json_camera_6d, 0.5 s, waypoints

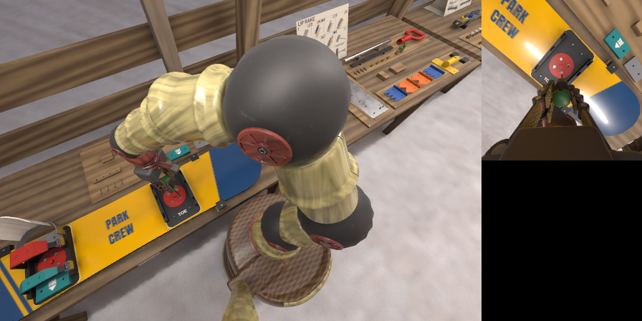R -265 83 704, 0 47 88, 22 -86 46, 31. Base. Camera 867, 0 -48 -88
{"arm": {"position": [-0.265, 0.083, 0.704], "rotation": [-0.976, -0.192, 0.106, 0.220, -0.860, 0.461], "gripper": 0.031}, "base": [0.000, 0.000, 0.000]}

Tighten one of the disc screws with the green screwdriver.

{"arm": {"position": [-0.268, 0.088, 0.708], "rotation": [-0.690, -0.638, 0.341, 0.723, -0.605, 0.333], "gripper": 0.022}, "base": [0.000, 0.000, 0.000]}
